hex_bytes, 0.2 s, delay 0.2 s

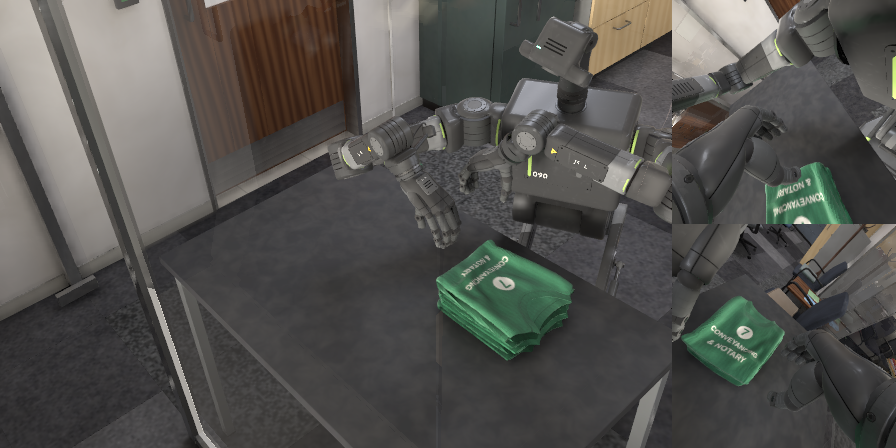R 132 919 1131, 0 100 0, 71 0 -70, 60, tips 15 9 124, 21 85 126, 4 84 126, -13 85 122, -28 87 109. L 264 920 1260, 0 100 0, 73 0 -69, 60, tips 15 -9 124, 21 -84 125, 4 -85 126, -13 -85 122, -28 -87 109. Base. Camera 1152, -5 62 79, 100 9 0

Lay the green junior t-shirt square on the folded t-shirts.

done
